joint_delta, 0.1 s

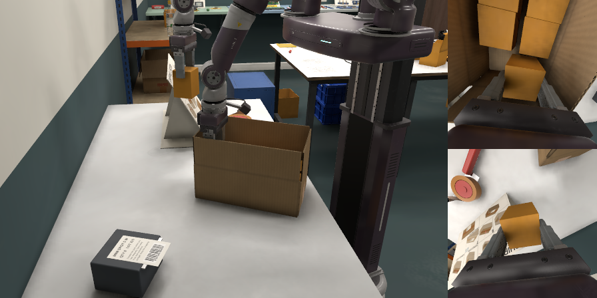R joints 11 25 45 78 0 31 35, 456 -264 1059, 0 0 -100, 71 71 0, 65. L joints -21 64 32 58 0 27 -24, 478 25 898, -1 0 -100, 71 71 -1, 65. Torso joints 908. Base. Camera 892 973 1397, -38 -82 -43, -91 42 -1

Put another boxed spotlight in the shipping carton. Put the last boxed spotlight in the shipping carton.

R500500499500500501500492 L502561494462500480498492 B500500500
